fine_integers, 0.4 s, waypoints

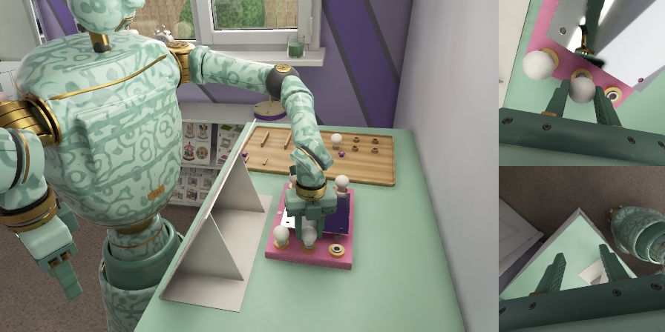R 395 -373 282, 0 0 -100, -99 17 0, 53. L 575 90 79, 0 -2 -100, 80 60 -1, 38. Base. Camera 855 -509 700, -50 68 -54, 83 56 -7
39450,-37286,28163,-20197,24042,19,5318,57469,9027,7912,14015,28002,-227,3768,0,0,0

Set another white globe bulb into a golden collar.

39515,-37270,28115,-20203,24049,25,5318,57511,9036,7734,22313,21860,-191,2808,11,-28,-3
